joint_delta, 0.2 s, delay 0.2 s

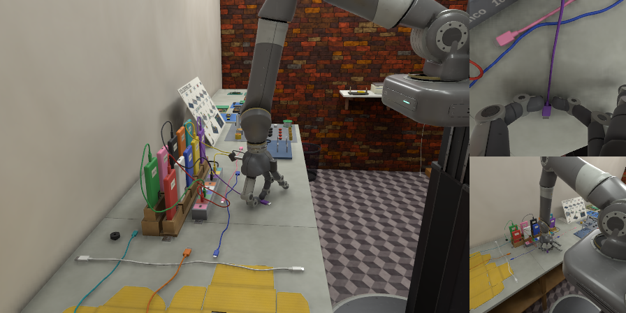R joints 9 60 -1 110 -15 15 125, 502 -92 803, -5 -5 -100, -60 -80 7, 12, tips 0 -18 157, 30 125 157, 0 17 160, -30 119 162. Torso joints 912. Base. Camera 583 951 1338, 0 -94 -34, -100 1 -1

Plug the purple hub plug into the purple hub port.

R499503499498501498501493t500503502i500500500m500495500r500506494 B500500500
